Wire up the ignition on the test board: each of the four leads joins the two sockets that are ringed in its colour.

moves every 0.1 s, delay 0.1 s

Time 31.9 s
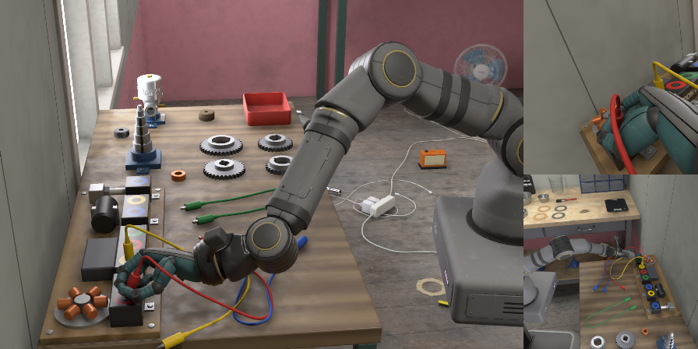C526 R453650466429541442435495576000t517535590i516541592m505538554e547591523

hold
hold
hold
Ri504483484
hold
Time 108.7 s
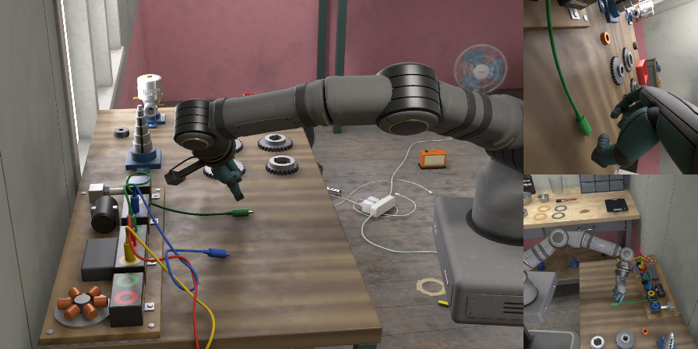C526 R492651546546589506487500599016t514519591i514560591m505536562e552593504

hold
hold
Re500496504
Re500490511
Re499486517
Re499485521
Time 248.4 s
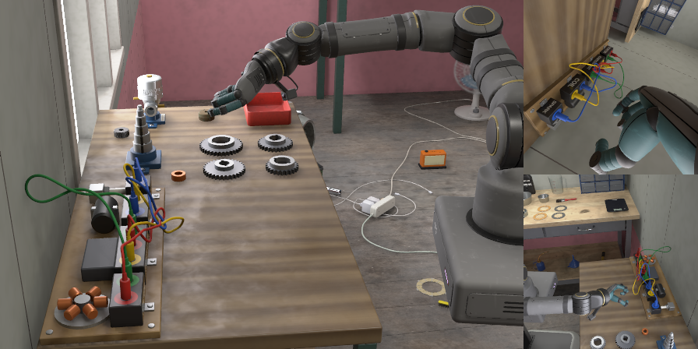C526 R478621569410544506492497400025t513513590i513566591m505536562e599594592

hold
hold
hold
hold
hold
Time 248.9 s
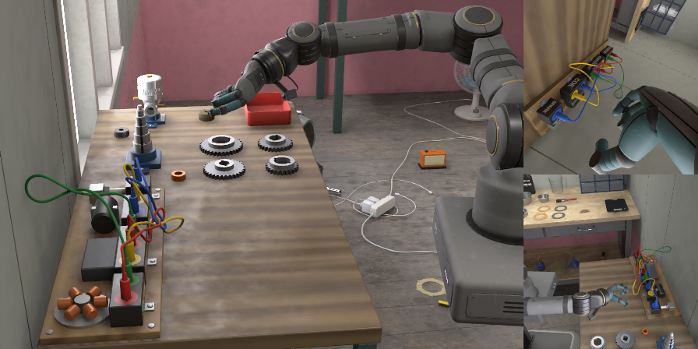C526 R478621569410544506492497400025t513513590i513566591m505536562e599594592

done
